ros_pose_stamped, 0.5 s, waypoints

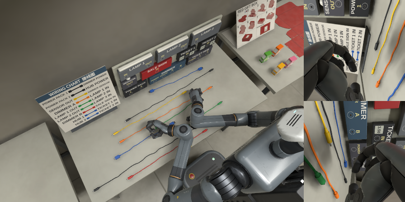R 511 -120 72, 7 -78 -62, 97 -9 23, 10, tips 18 28 107, 26 65 109, 6 44 75, -13 40 67. L 485 295 107, 16 77 -61, -98 3 -22, 10, tips 18 -27 107, 26 -65 109, 6 -44 75, -13 -40 67. Base. Camera 185 489 1279, 35 -25 -90, -58 -81 0
right_pose: {position: {x: 0.5108, y: -0.1197, z: 0.0716}, orientation: {x: 0.698, y: 0.569, z: -0.244, w: 0.360}}
right_gripper: {position: 0.0098}
right_thumb: {thumb_x: 0.0176, thumb_y: 0.0280, thumb_z: 0.1073}
right_index: {index_x: 0.0256, index_y: 0.0649, index_z: 0.1086}
right_middle: {middle_x: 0.0056, middle_y: 0.0438, middle_z: 0.0746}
right_ring: {ring_x: -0.0131, ring_y: 0.0404, ring_z: 0.0666}
left_pose: {position: {x: 0.4849, y: 0.2953, z: 0.1069}, orientation: {x: -0.660, y: 0.609, z: 0.228, w: 0.376}}
left_gripper: {position: 0.0105}
left_thumb: {thumb_x: 0.0175, thumb_y: -0.0274, thumb_z: 0.1074}
left_index: {index_x: 0.0256, index_y: -0.0651, index_z: 0.1087}
left_middle: {middle_x: 0.0056, middle_y: -0.0436, middle_z: 0.0747}
left_ring: {ring_x: -0.0131, ring_y: -0.0402, ring_z: 0.0667}
base: {forward: 0.0000, left: 0.0000, turn_left: 0.000}

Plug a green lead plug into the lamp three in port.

right_pose: {position: {x: 0.5141, y: -0.1246, z: 0.0097}, orientation: {x: 0.703, y: 0.562, z: -0.247, w: 0.358}}
right_gripper: {position: 0.0097}
right_thumb: {thumb_x: 0.0176, thumb_y: 0.0279, thumb_z: 0.1073}
right_index: {index_x: 0.0255, index_y: 0.0651, index_z: 0.1087}
right_middle: {middle_x: 0.0056, middle_y: 0.0437, middle_z: 0.0741}
right_ring: {ring_x: -0.0132, ring_y: 0.0405, ring_z: 0.0666}
left_pose: {position: {x: 0.4849, y: 0.2953, z: 0.1068}, orientation: {x: -0.660, y: 0.609, z: 0.228, w: 0.376}}
left_gripper: {position: 0.0107}
left_thumb: {thumb_x: 0.0176, thumb_y: -0.0272, thumb_z: 0.1075}
left_index: {index_x: 0.0254, index_y: -0.0653, index_z: 0.1088}
left_middle: {middle_x: 0.0056, middle_y: -0.0436, middle_z: 0.0741}
left_ring: {ring_x: -0.0131, ring_y: -0.0402, ring_z: 0.0661}
